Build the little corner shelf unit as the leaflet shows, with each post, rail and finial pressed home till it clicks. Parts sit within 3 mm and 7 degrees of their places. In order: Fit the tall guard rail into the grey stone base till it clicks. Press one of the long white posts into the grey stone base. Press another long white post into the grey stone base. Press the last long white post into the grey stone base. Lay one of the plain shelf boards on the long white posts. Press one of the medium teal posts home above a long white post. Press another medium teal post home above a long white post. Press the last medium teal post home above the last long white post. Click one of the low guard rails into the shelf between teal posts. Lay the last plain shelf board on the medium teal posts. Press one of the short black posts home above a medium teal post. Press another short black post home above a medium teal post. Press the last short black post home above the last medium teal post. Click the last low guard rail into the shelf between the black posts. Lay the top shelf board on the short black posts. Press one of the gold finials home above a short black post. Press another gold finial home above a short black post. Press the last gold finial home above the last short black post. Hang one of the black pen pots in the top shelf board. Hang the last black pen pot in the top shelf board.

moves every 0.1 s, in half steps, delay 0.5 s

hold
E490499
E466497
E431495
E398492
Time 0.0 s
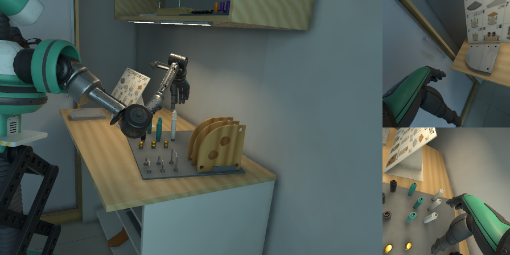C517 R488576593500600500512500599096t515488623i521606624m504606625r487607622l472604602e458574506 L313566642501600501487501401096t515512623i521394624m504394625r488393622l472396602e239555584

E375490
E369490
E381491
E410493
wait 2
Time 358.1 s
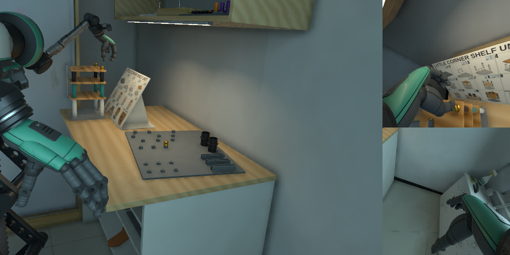C517 R453566360500600500600500510096t515488623i521606624m504606625r487607622l472604602e359559371 L394545676495600504447501415036t515478624i524428625m507427625r490460566l479461560e330545610

L569550419497518497500
L569550419497518497500
L568550420499518499500
L567550419499518499500e512488508
L568550420499518499500
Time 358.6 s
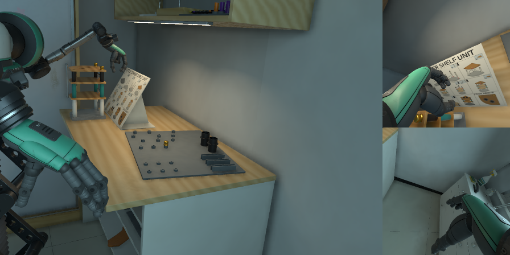C517 R453566360500600500600500510096t515488623i521606624m504606625r487607622l472604602e359559371 L412556655497600504434501425036t515478624i524428625m507427625r490460566l479461560e330550608

L568550420497518497500
L568548420497518497500
L568548420499518499500
L569548422499518499500
L566550424497516497500e555482507
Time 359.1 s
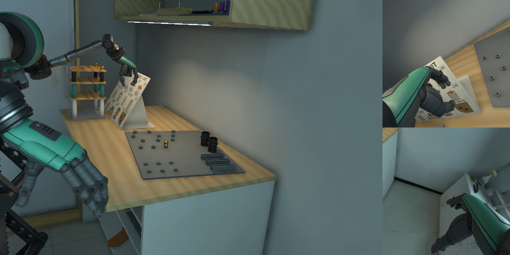C517 R453566360500600500600500510096t515488623i521606624m504606625r487607622l472604602e359559371 L430569635499600504423501436036t515478624i524428625m507427625r490460566l479461560e333548609

L566550427497516497500e557530489
L569550424499518496500
L571550423499518496500
L571550420500518497500
L571548420500518497500
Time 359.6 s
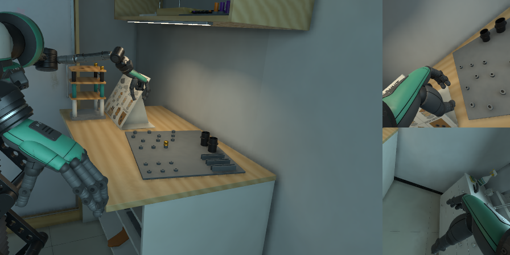C517 R453566360500600499600500510096t515488623i521606624m504606625r487607622l472604602e359559371 L447581614500600503414501449036t516478624i524428625m507427625r490460566l479461560e343540613

L572548419500518497500
L571548423499518496500
L566548427500516497500
L551546443500514497500
L532544466
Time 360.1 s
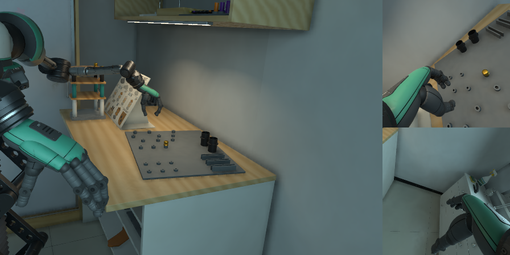C517 R453566360500600499600500510096t515488623i521606624m504606625r487607622l472604602e359559371 L465593594501600502407502463036t516478624i524428625m507427625r490460566l479461560e360557604

L513534488
L504518496
hold
hold
hold
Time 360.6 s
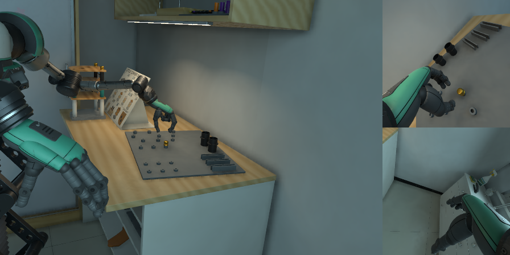C517 R453566360500600500600500510096t515488623i521606624m504606625r487607622l472604602e359559371 L480605576503600501403503476036t516478624i524428625m507427625r490460566l479461560e373565592

L501514501500502500500t500499500i500501500
L503530500t500494499i500503499m499503499r500500499l500499499
L501536499t500499500i500501500m499500500r499500500l500499500
L500530500t500496500i500502500m500502500r500500499l500500499
L499518501t499502501i500500501r500500501l500500501
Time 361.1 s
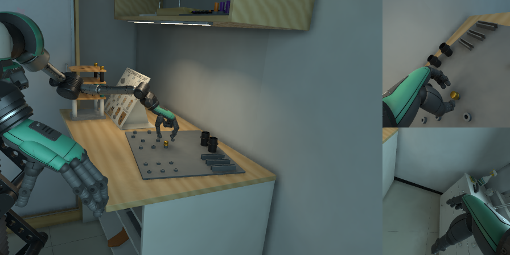C517 R453566360500600500600500510096t515488623i521606624m504606625r487607622l472604602e359559371 L481608575504600501403504477036t515478624i524428625m507427625r490460566l479461560e373566591

Lt500498500i500501500r501500500l501500500
Lt500502500i500499500r500500501
Lt500497500i500504500m500502501
Lt500496500i500505500m500504500
Li500506500m500505500
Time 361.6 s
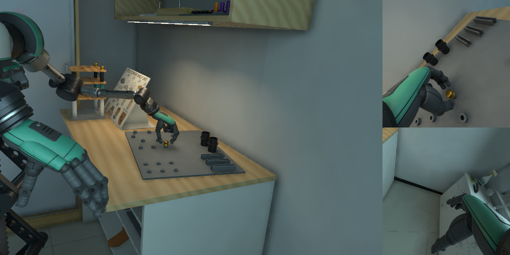C517 R453566360500600500600500510096t515488623i521606624m504606625r487607622l472604602e359559371 L482615575503600501403503477030t515475624i524430625m506429625r490460566l478461559e373567590

Lt500495500i500506500m500506500
Lt500496500i500506500m500505500
Lt500496500i500506500m500505500
Lt500501500i500501500m500505500
Lm500505500
Lm500503500
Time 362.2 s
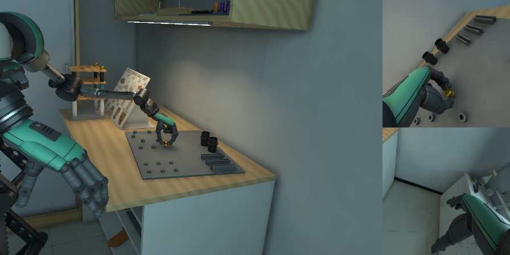C517 R453566360500600500600500510096t515488623i521606624m504606625r487607622l472604602e359559371 L482615575503600501403504477022t515471624i524436626m506434625r490460566l479461559e373567590

Lt500493499i499505499m500501499r500500499
L499500499499500501500t501488497i499507498m500502498r500500497l500500498
Lt500490498i499506499
Li499506498m500503498r500500497l500500497
Lr500500497
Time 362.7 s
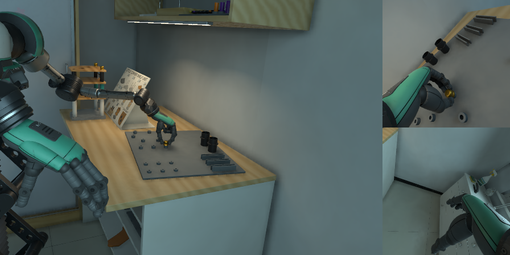C517 R453566360500600500600500510096t515488623i521606624m504606625r487607622l472604602e359559371 L482615575503600501403504477016t515471625i524439626m507441626r490460566l479461559e373567590

L500500500t501491498m499504499r500500497l501500498
Lt502490497r500500497l501499498
Lr500500497l500499498
Ll500500498
L500490500i499506498m500504498r500499497l500500498
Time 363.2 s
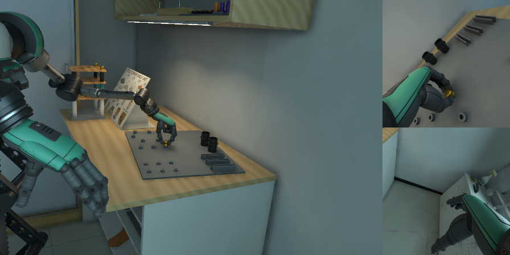C517 R453566360500600500600500510096t515488623i521606624m504606625r487607622l472604602e359559371 L482615575503600501403503477014t515469625i524440626m507440625r490460563l479460557e373567590

L499474501t501490497i499507498l500499498
L490458507500498500500
L475454514500496500500t501489497r499499499l500499499
L457448527500494500500l500499499e464476541
L443438538500492500500t502488497i498507498m500504498r499499499
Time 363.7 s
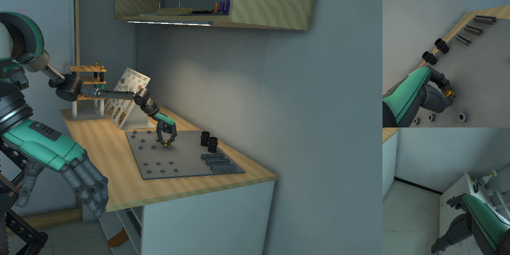C517 R453566360500600500600500510096t515488623i521606624m504606625r487607622l472604602e359559371 L482615575503600501403503477013t515469624i524440626m506441625r490460559l479460553e373567590

L430430544500490500500r500498499
L424428547499490501500
L419430551500490503500
L418434552500488503500
L422444548500488503500
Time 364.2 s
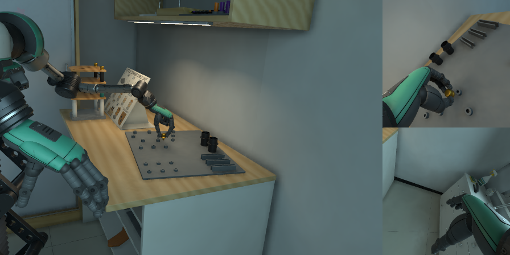C517 R453566360500600500600500510096t515488623i521606624m504606625r487607622l472604602e359559371 L476605579504600501403504474013t515469624i524441626m506441625r490458557l478458551e366562598

L434456540499490501500e440402541
L447466531499494501500e446422527
L449468527499494501500e447482504
L439466536499492501500e436546482
L422464551501490501500e425574468
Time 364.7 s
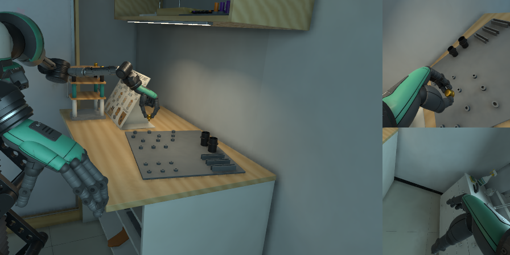C517 R453566360500600500600500510096t515488623i521606624m504606625r487607622l472604602e359559371 L456587592504600501407504465013t515469624i524440626m506441625r490457556l478458551e348546611

L412462560501488501500e426570459
L406462563501486501500e429558457
L406462563501486501500e437546457
L407464562500486503500e444538459
L409462563500486503500e452530462
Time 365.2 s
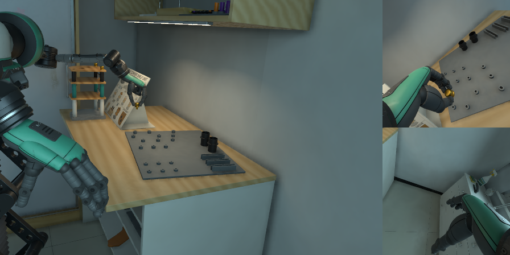C517 R453566360500600500600500510096t515488623i521606624m504606625r487607622l472604602e359559371 L441578602504600501409504458013t515469624i524440626m506441625r490457556l478458551e333545611

L409462563501486501500e458524462
L407464564501488501500e464520465
L407462564501486501500
L406464563500486503500
L406462563499486501500t501488497i499508497
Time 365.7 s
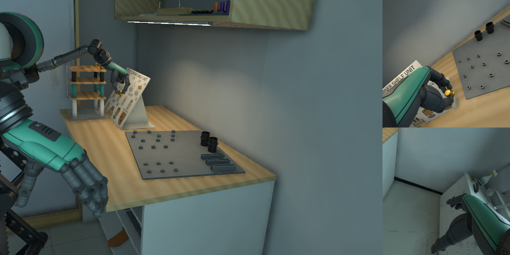C517 R453566360500600500600500510096t515488623i521606624m504606625r487607622l472604602e359559371 L417569617503600502415504447013t515469624i524440626m506441625r490457556l478458551e317557600

L407462564499486501500
L409460563500486500500
L410458562501486501500
L409456563501486501500e486484505
L410454562500488503500
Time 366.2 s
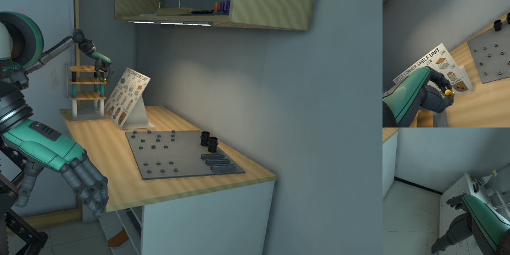C517 R453566360500600500600500510096t515488623i521606624m504606625r487607622l472604602e358559371 L394560632503600503422504438013t515469624i524440626m506441625r490457556l478458551e310561592

L410452559500488500500
L415454558500488500500
L422464554501488501500e485470511
L447492537500492503500e480482499
L474516518501494501500
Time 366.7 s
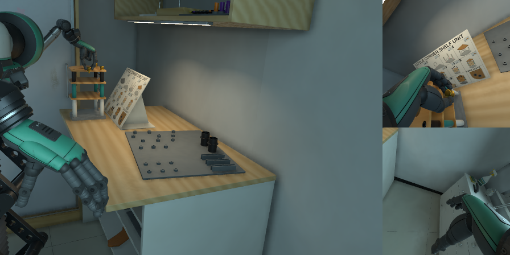C517 R453566360500600500600500510096t515488623i521606624m504606625r487607622l472604602e359559371 L371549648502600503429504429013t515469625i524441626m506441625r490457556l478458551e307559592

L491522505m500503499
hold
hold
hold
L494512503
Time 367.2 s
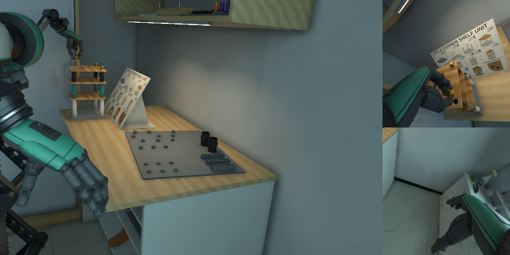C517 R453566360500600500600500510096t515488623i521606624m504606625r487607622l472604602e359559371 L353542659502600502436503424013t515469625i524441626m506441625r490457556l478458551e304555594

L491524505
L491528505
L494524503
L496516501500500497500
L497512500
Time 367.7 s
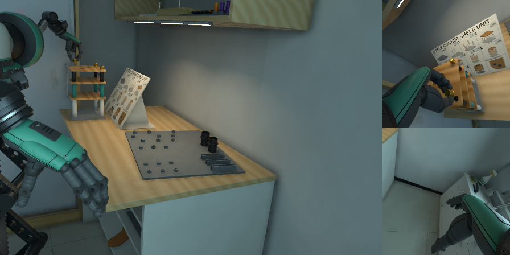C517 R453566360500600500600500510096t515488623i521606624m504606625r487607622l472604602e359559371 L352544660501600503436503423013t515469625i524441626m506441625r490457556l478458551e304556592

L500510500
L500510500
L500508500
hold
hold
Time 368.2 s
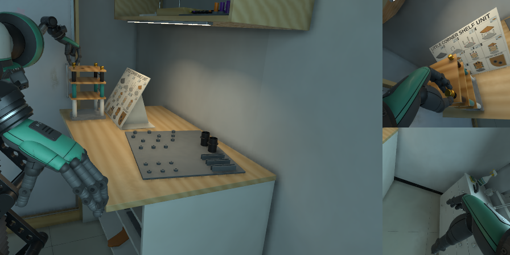C517 R453566360500600500600500510096t515488623i521606624m504606625r487607622l472604602e359559371 L351550660502600503437504423013t515469625i524441626m506441625r490457556l478458551e303559589

hold
L500504500t504479493i497513496m500508497r500501501l500501501
L500512500t505468486i496518492m499513494
L500516500t506465483i496521491m499515493
L500516500t505464483i496522491m499515493r500499499l501500500
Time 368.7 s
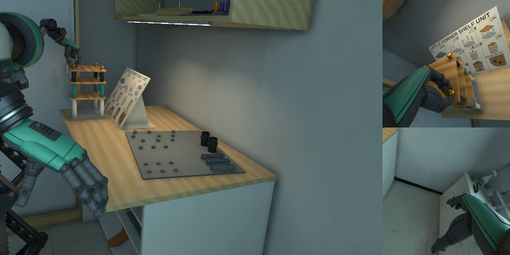C517 R453566360500600500600500510096t515488623i521606624m504606625r487607622l472604602e359559371 L351552660502600503436504423013t515469625i524441626m506441625r490457556l478458551e303560588

L501520501i494522491
L501522501m500516492l500499499
L501522504t506467484i490516492m500518492
L501522504t505467484i491513494m499517491
hold
L500522503i494517492
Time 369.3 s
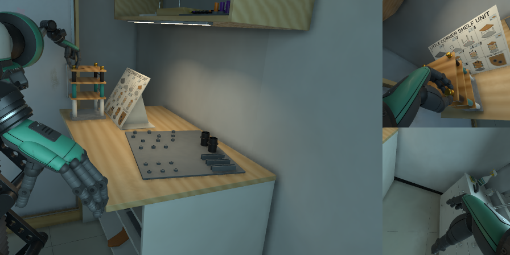C517 R453566360500600500600500510096t515488623i521606624m504606625r487607622l472604602e359559371 L350554660503600504436505423007t515466624i530446625m506441625r490457556l478459552e303561587

hold
L500516506
L500510506
L500502506
L498496504
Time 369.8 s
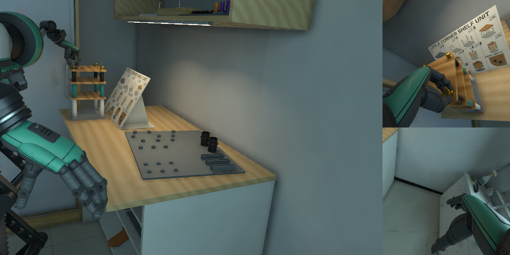C517 R453567360500600500600500510096t515488623i521606624m504606625r487607622l472604602e359559371 L351554660503600505436505423008t512465623i525444625m503440625r490457556l478458551e303562587

L498494504
hold
L500494503
hold
hold
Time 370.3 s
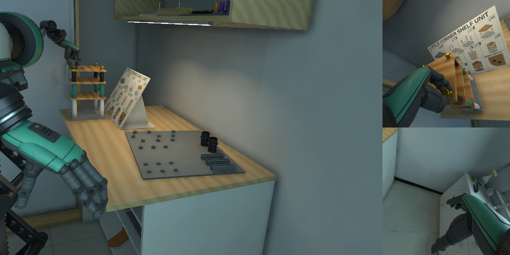C517 R453566360500600500600500510096t515488623i521606624m504606625r487607622l472604602e359559371 L351554660503600503436504423009t510465623i523443625m502440625r490457556l478458551e303561587

L500496503t504482494i499509497m503510496
L500498503t501500500i500501500m500501500
Lt500501500i500499500m500499500
Lt500501500i499498500m499498500
L500500503t500501500i499497500m499498500
Li499497500m499497500
Lt502507500i500489500m501491500r500502504l501502502
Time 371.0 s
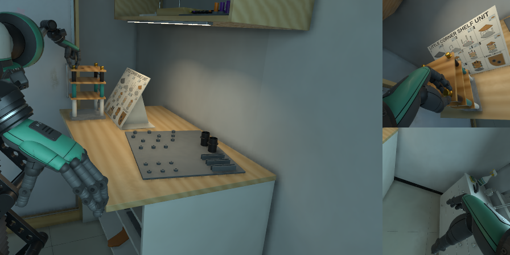C517 R453566360500600500600500510096t515488623i521606624m504606625r487607622l472604602e359559371 L351554660503600503436504423010t511466624i524443626m502439625r490457556l478458551e303561588

Lt504512500i500485499m503489500r500501503l500501502
Lt504510500i501490499m503493500r500502507l500501504
Lt503504500i501497500m503498500l500501503
Lm503500500r500500504l501502504
L501488499r500500502l501502503
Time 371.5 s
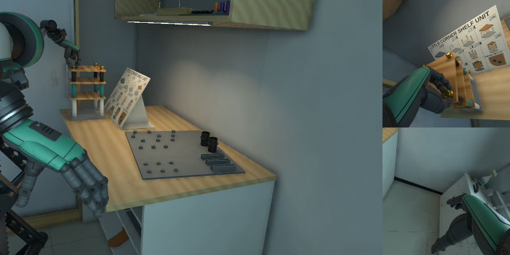C517 R453566360500600500600500510096t515488623i521606624m504606625r487607622l472604602e359559371 L351554660502600503436504423020t511471624i523437626m501434625r490457557l478458551e303561588

L504470496r500500502l501501504
L521460487l500500502
L548464473r500500502
L572472460l500500501
L585478454
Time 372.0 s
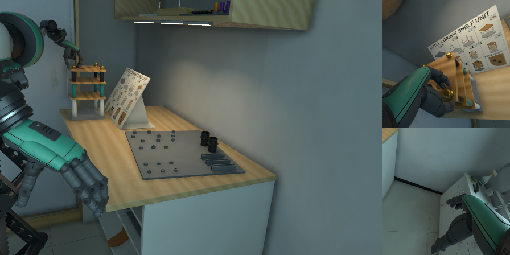C517 R453566360500600500600500510096t515488623i521606624m504606625r487607622l472604602e359559371 L351553660502600503436504423037t515479624i524428626m506427625r490459564l478461557e303561588

L589484450499500501500e516482523
L589486450e517478528
L585486451r500501500e521476529
L580488455
L567488464t500506501i500494500m500494500
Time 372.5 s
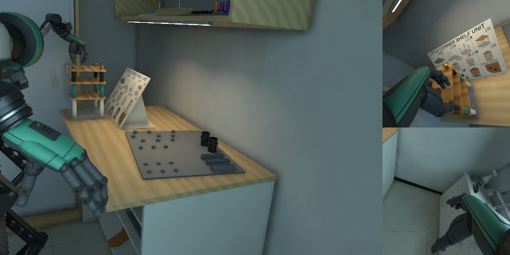C517 R453566360500600500600500510096t515488623i521606624m504606625r487607622l472604602e359559371 L364545653502600503437504423036t515479624i524428626m506427625r490459566l478461560e306557593

L548492473t500510501i500490500m500490500
L528494483t500509500
hold
hold
L500500500
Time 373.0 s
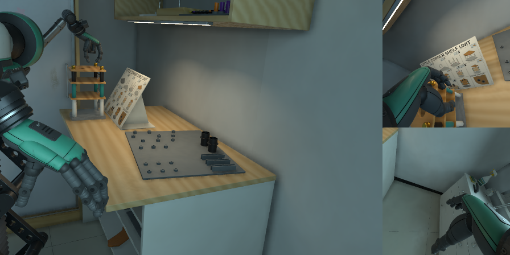C517 R453566360500600500600500510096t515488623i521606624m504606625r487607622l472604602e359559371 L384541642502600503437504423039t515480624i524427626m506426626r490460566l478461560e312552600

hold
hold
hold
L500500500
L503504500497502503500
L507508499494504508500
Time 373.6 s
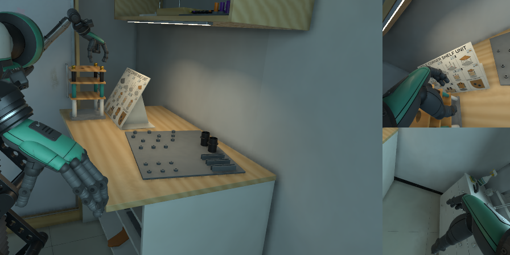C517 R453566360500600500600500510096t515488623i521606624m504606625r487607622l472604602e359559371 L388541640502600503437504423056t515489624i524418626m506418626r490460566l478461560e313550602

L513512499489504512500e525492515
L514516506490500509500e529504511
L512520516490494501500e527518503
L513524523490488495500e527526497
L517530528489484491500e533532495
L523534528488484492500e539534495
L530538527488484492500e546536494
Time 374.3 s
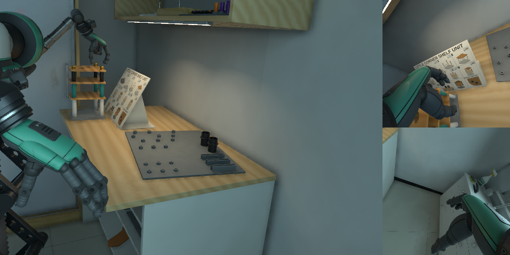C517 R453566360500600500600500510096t515488623i521606624m504606625r487607622l472604602e359559371 L390543640496600497435495424056t515489624i524418626m506418626r490460566l478461560e317550604

L540540523486484494500e556534493
L550542520486484494500e563532492
L560542516486486496500e568528492
L567540509487488498500e576524491
L578532503489488497500e581518492
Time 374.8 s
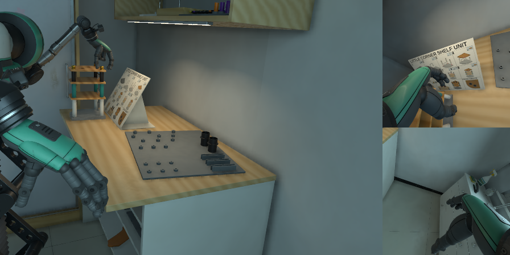C517 R453566360500600500600500510096t515488623i521606624m504606625r487607622l472604602e359559371 L395551646503599486444490418056t515489624i524418626m506418626r490460566l478461560e326557603

L585524496490490498500e584512489
L591516491494492500500e588504488
L593502487496494501500e590494486
L604498469494492500500e590492484
L624498432486486496500e595492474
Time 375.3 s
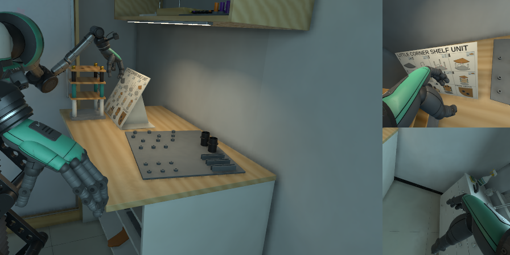C517 R453566360500600500600500510096t515488623i521606624m504606625r487607622l472604602e359559371 L412561648508596475454481413056t515489624i524418626m506418626r490460566l478461560e344563601

L649504393488498495500e596496460
L666504364502532493500e596496449
L671502349519564491500e590496441
L663490340526578487500e583492436
L646476339531576483500e574486439
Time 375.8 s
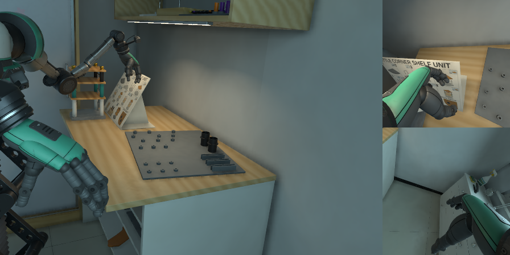C517 R453566360500600499600500510096t515488623i521606624m504606625r487607622l472604602e359559371 L438563640510594468460474412056t515489624i524418626m506418626r490460566l478461560e367562598

L623466344531570483500e564482443
L601462355531562483500e555482448
L582460370529552485500
L565464390526544484500
L546470416521534487500
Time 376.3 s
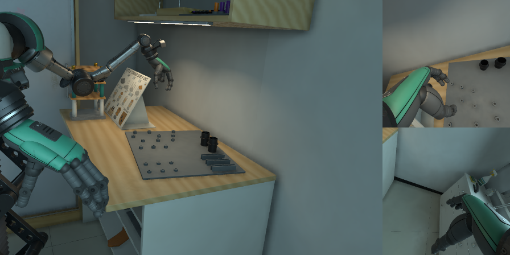C517 R453566360500600499600500510096t515488623i521606624m504606625r487607622l472604602e359559371 L479561603503597478422488438056t515489624i524418626m506418625r490460566l479461560e390559584

L524484452513524491500
L510496481507514496500
L503502497
L500502500
hold
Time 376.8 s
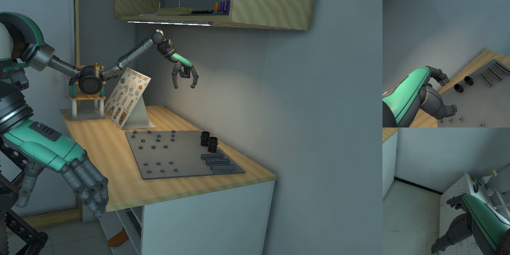C517 R453566360500600500600500510096t515488623i521606624m504606625r487607622l472604602e359559371 L499551573510600499403509477056t515489624i524418626m506418625r490460566l479461560e401554573

hold
L513512502
L527526503
L538538503
L542542505
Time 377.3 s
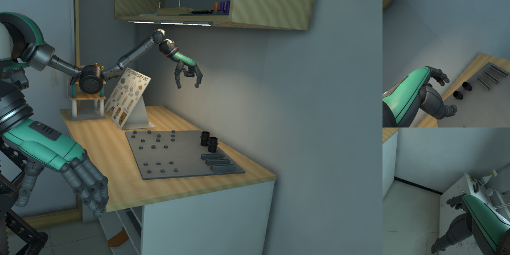C517 R453566360500600500600500510096t515488623i521606624m504606625r487607622l472604602e359559371 L500551571512599502402512483056t515489624i524418626m506418625r490460566l479461560e401553572

L542544505500500497500
L542544505
L537536505
L528528504
L515516502
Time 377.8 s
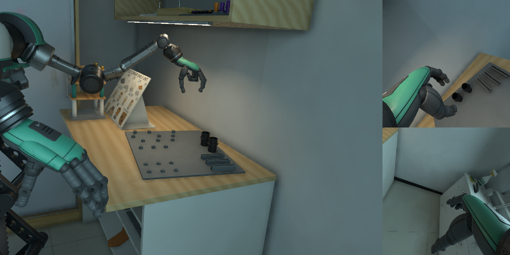C517 R453566360500600500600500510096t515488623i521606624m504606625r487607622l472604602e359559371 L507558571511599502402511483056t515489624i524418626m506418625r490460566l479461560e403552570

hold
hold
hold
R500498500 L499498501
hold
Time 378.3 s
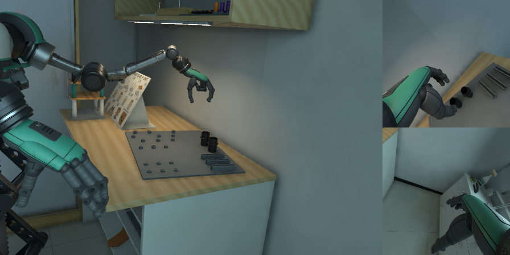C517 R453566360500600500600500510096t515488623i521606624m504606625r487607622l472604602e359559371 L515566572512599502402512484056t515489624i524418626m506418625r490460566l479461560e406549567

R500498500e503506497 L500498500e504508499
Re507512496 Le507516499
R499498501e510518493 L499498499e510522502
Re512518492 Le511524503
R500496500e513520491 L500496500e512526505
Re515522489 Le515528505
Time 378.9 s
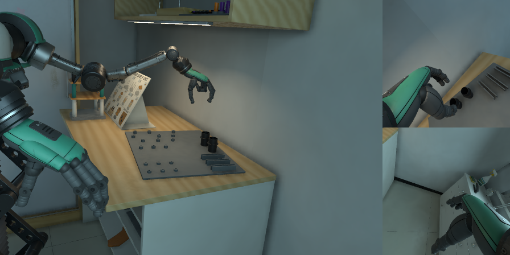C517 R453566360500600500600500510096t515488623i521606624m504606625r487607622l472604602e359559371 L515566572512599502402513484056t515489624i524418626m506418625r490460566l479461560e406550567

Re516524491 Le517530504
Re518524490 Le517532504
Re518524490 Le518532505
Re519524491 Le521532505
Re519524491 Le521532505
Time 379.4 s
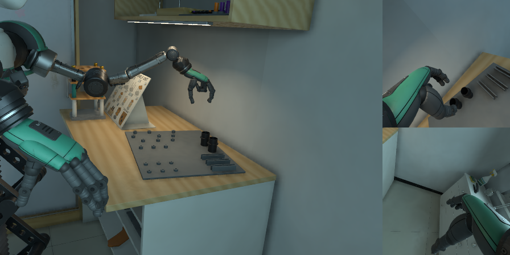C517 R453566360500600499600500510096t515488623i521606624m504606625r487607622l472604602e362564369 L515566572512599502402513484056t515489624i524418626m506418625r490460566l479461560e409556568

Re520524490 Le522532504
Re520524490 Le522532504
Re520524492 L500498500e522530504
Re517520492 Le520526504
Re514516495 L499500499e517522504
